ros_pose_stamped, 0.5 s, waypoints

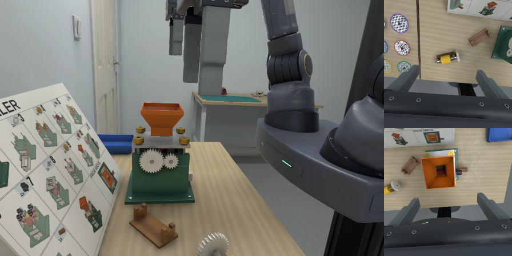R 436 -93 362, 0 0 -100, 0 -100 0, 110. L 438 269 325, 0 0 -100, 0 -100 0, 110. Base. Camera 490 553 345, -16 -95 -27, -99 15 6
right_pose: {position: {x: 0.4358, y: -0.0929, z: 0.3621}, orientation: {x: 1.000, y: 0.000, z: -0.001, w: 0.000}}
right_gripper: {position: 0.1100}
left_pose: {position: {x: 0.4383, y: 0.2688, z: 0.3248}, orientation: {x: 1.000, y: 0.000, z: -0.001, w: 0.000}}
left_gripper: {position: 0.1100}
base: {forward: 0.0000, left: 0.0000, turn_left: 0.000}

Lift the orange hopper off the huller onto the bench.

right_pose: {position: {x: 0.4610, y: -0.0666, z: 0.2451}, orientation: {x: 1.000, y: -0.005, z: 0.002, w: 0.002}}
left_pose: {position: {x: 0.4384, y: 0.2690, z: 0.3248}, orientation: {x: 1.000, y: 0.000, z: -0.001, w: 0.000}}
